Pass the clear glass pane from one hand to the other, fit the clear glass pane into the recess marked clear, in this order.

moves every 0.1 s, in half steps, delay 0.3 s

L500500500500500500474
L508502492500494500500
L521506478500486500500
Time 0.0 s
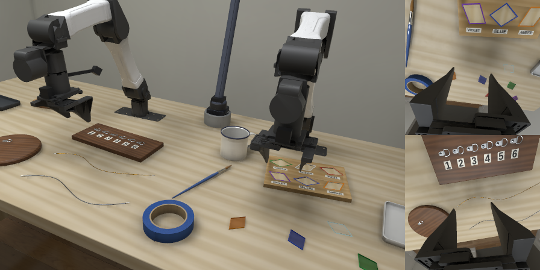C526 R411597469501600502593500463075 L549598414500600502593500463075

L540514460500476500500
L559522446498468500500
L571530438498462500500
L578534434498460502500
L584542437498460502500
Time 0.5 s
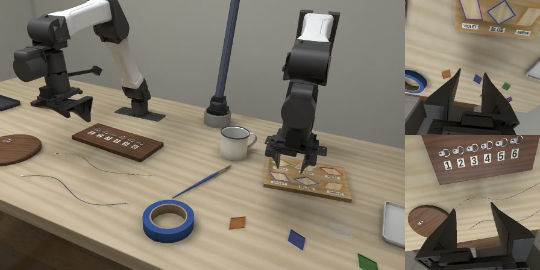C526 R411597469501600502593500463075 L552598411500600502595500469049

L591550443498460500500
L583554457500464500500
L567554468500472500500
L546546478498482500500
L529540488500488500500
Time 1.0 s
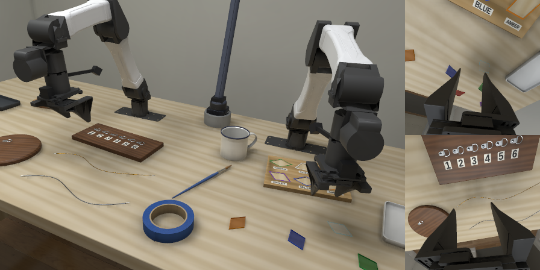C526 R411597469501600502593500463075 L570607398500600500600500500049

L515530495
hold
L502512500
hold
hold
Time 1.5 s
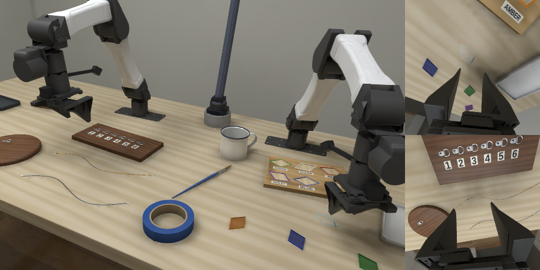C526 R411597469501600502593500463075 L578615394500600500599500511049

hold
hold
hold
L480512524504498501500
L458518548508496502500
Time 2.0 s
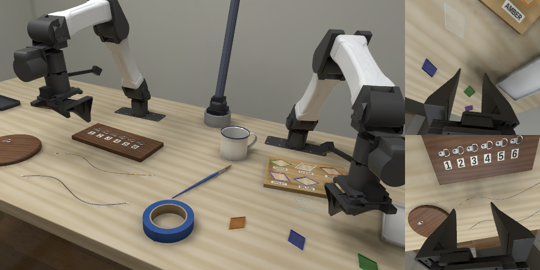C526 R411597469501600502593500463075 L578615394500600500599500511049

L448514568510494502500
L445506572508496502500
L454498559504496501500
L465498545
L480500526502498500500
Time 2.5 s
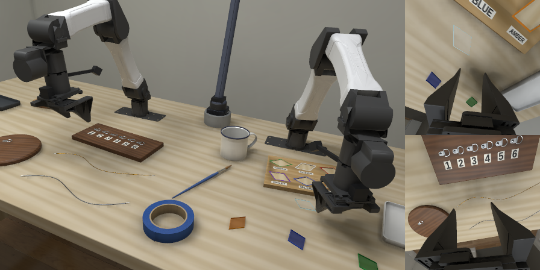C526 R411597469501600502593500463075 L572618402499600505599500513049

hold
hold
L497498505
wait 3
L492504517502498498500
L488510528
L486518528503496497500
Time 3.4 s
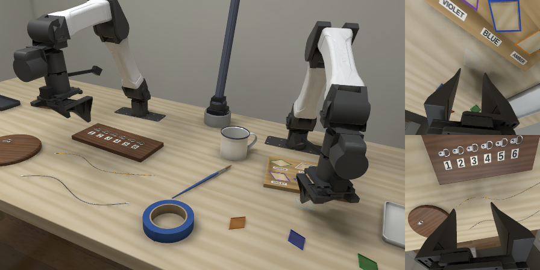C526 R411597469501600502593500463075 L567618409499600506599500514049

L489526520501496496500
L493526511
L497520505
L498512502
hold
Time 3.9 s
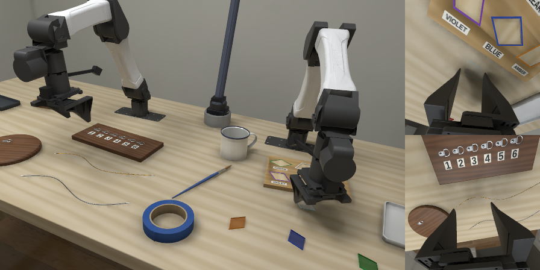C526 R411597469501600502593500463075 L565621413501600508599498516049

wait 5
L498504502500500498480
hold
hold
L502504500500498498494
hold
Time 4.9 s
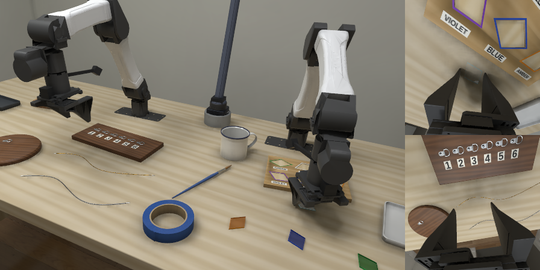C526 R411597469501600502593500463075 L564624413501600508599498516040

hold
L500476500
L496450499500502500500
L471434493498512500500
L441434487496524499500
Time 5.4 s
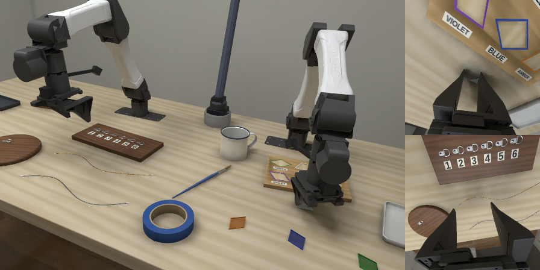C526 R411597469501600502593500463075 L564624414501600508599497517032

L411448486496536499500
L394466490498542502500
L385484499498546500500
L382492506500546500500
L380496514498546500500
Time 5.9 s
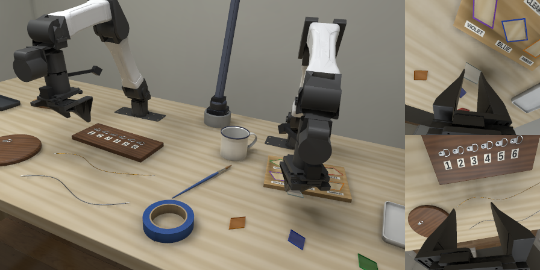C526 R411597469501600502593500463075 L554612412502600507600498502032

L378498522498546500500
L378500532498546500500
L380502541498546500500
L382506551500548500500
L384510560500548500500
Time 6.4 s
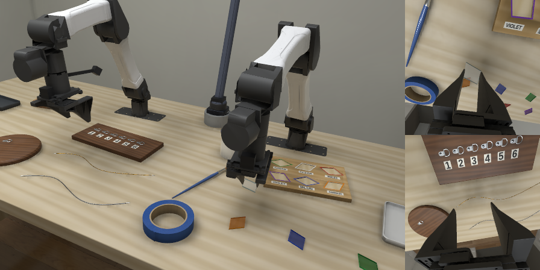C526 R411597469501600502593500463075 L531610413504600505596498472032

L384514568500546500500
L389520573498546500500
L396528579498544498500
L405536583500542498500
L423542577501536496500
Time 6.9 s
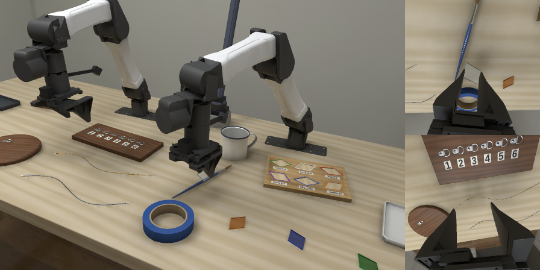C526 R411597469501600502593500463075 L504612426504600502579498439032

L445542563501530494500
L463540545501520494500
L477538530503514497500
L488532516
L492526506500504498500
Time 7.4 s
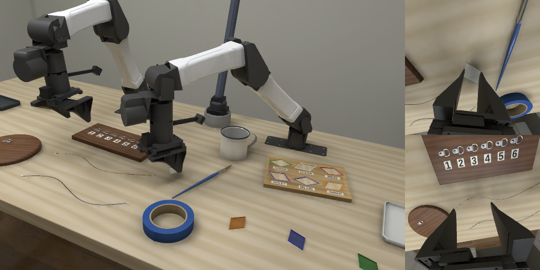C526 R411597469501600502593500463075 L486619441506600501560497420032

hold
L500518502
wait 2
L500518502501502496517
hold
L497518503502500498500
hold
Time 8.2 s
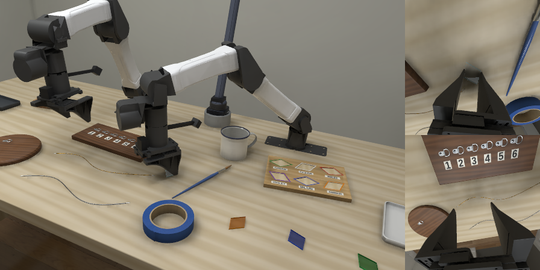C526 R411597469501600502593500463075 L484623444507600502557498418032

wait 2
R520502486500506500474 L500496500501500504500
R542502468500512500500 L504470493500500508500
R567504449500520502500 L516438483498500516500
R585506439500524502500 L532410466497498522500
R601512435500528502500 L552398450497496524500
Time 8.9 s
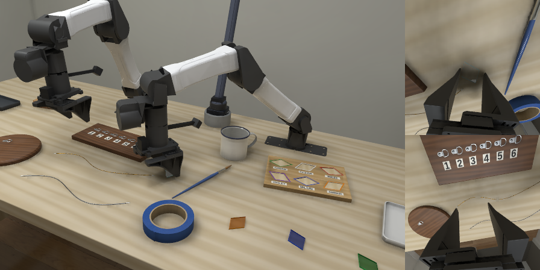C526 R413598468501600502592500461053 L485622443507600500556496418049

R608516438500528502500 L565400441494494525500
R614520441500528502500 L578416444495496523500
R617520446500528500500 L589428450493496521500
R621522453500528500500 L597438452494496519500
R623524462500526500500 L603444451492496519500
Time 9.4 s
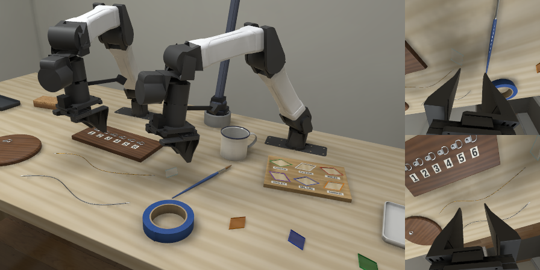C526 R432599455500600501583500445049 L494605434492600498559503419049

R626526469502526500500 L610448459489496520500
R627530473500526502500 L613452470487496520500
R627536475500526502500 L619460482485496519500
R623538483500526500500 L620468486484496517500
R607542489500522500500 L623478493482496516500
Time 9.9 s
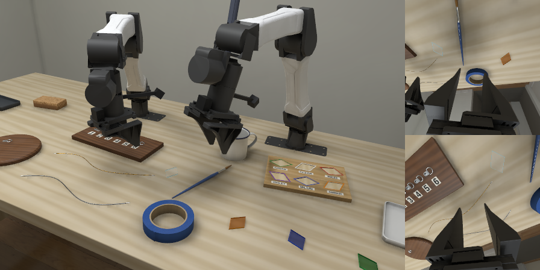C526 R458604446500600501571500429049 L515593423478597491560507421049

R585542495500518500500 L622486497480496514500
R558540497 L608494504481498512500
R535536500500506500500 L588498508484498509500
R518528502 L563500510488498508500
L545500510491498504500
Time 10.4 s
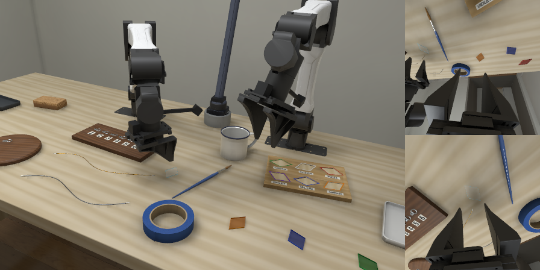C526 R480612443500600500558500419049 L540587420466591477563504422049

L525502508
hold
hold
hold
hold
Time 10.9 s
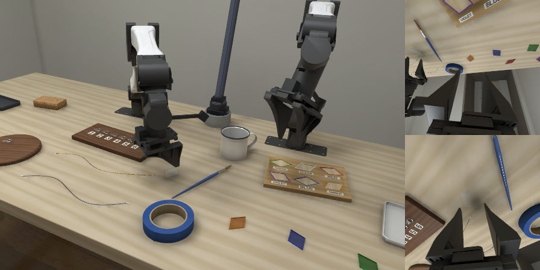C526 R483615443500600499557499418049 L552587421464588470564500423049

R497522505499498504500
R494536509497496505500
R494544509497494505500
R497538503495494503500
R498526498
R500516498496498501500
R502506498
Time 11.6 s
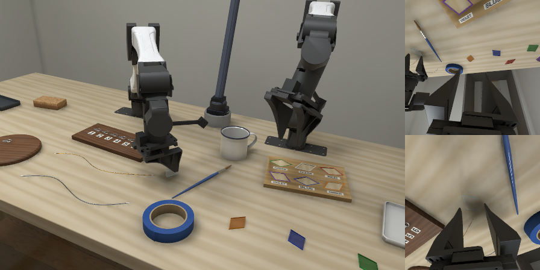C526 R483621444498600499558501419049 L552588421464588470564500423049

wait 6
R500506498498498502480
hold
hold
R500504500498500502495
hold
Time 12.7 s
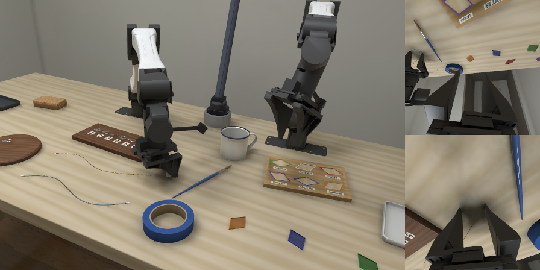C526 R482624444497600498559500419049 L552588421464588470564500423049

R500506500500500502495
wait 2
R500478500 L500500500500502502503
R502454498498500500500
R508438483493502494500
R520438464485504486500 L500498500
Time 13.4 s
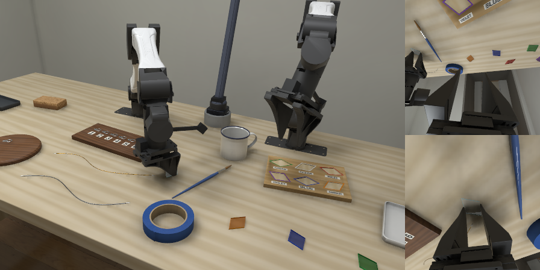C526 R482624444498600497559499419032 L552588421464588470564500423049

R533452444476508478500 L493494496499506504500
R539466429471512473500 L484490490500514508500
R541476417468512468500 L471482481500522510500
R543476409467512466500 L463478475499526512500
R541476411467510466500 L461476475499528514500
